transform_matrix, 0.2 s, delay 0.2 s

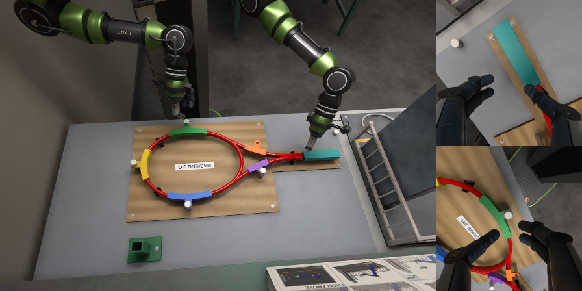R 239 -80 139, 3 9 -100, -76 65 4, 30, tips 0 -24 145, 12 23 146, -12 23 147. L 482 297 80, 8 14 -99, 59 -81 -6, 48, tips 0 33 146, 12 -32 147, -12 -32 146. Base. Camera 731 -178 825, -42 19 -89, 38 92 2
right matrix: -0.650 -0.759 0.030 0.239 -0.755 0.650 0.090 -0.080 -0.088 0.036 -0.996 0.139; gripper: 0.030; thumb: 0.000 -0.024 0.145; index: 0.012 0.023 0.146; middle: -0.012 0.023 0.147
left matrix: 0.807 0.585 0.077 0.482 0.573 -0.808 0.135 0.297 0.142 -0.065 -0.988 0.080; gripper: 0.048; thumb: 0.000 0.033 0.146; index: 0.012 -0.032 0.147; middle: -0.012 -0.032 0.146
base: 0.000 0.000 0.000

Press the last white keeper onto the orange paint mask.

right matrix: -0.650 -0.759 0.031 0.239 -0.755 0.650 0.090 -0.079 -0.088 0.035 -0.995 0.139; middle: -0.012 0.023 0.146
left matrix: 0.345 0.937 0.052 0.465 0.922 -0.349 0.165 0.424 0.173 -0.009 -0.985 0.058; thumb: 0.000 0.033 0.145; middle: -0.012 -0.032 0.147
